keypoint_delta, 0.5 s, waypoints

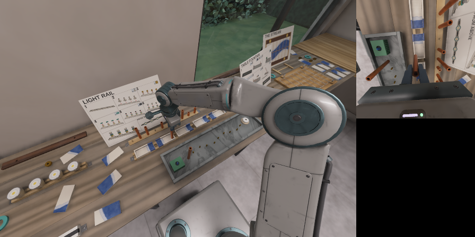R -36 547 340, 1 100 0, -50 0 87, 16. Base. Head 60 54. Camera 717, 0 81 58, 100 0 0

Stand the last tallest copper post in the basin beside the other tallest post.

R603497433497499505504499493 B500500500
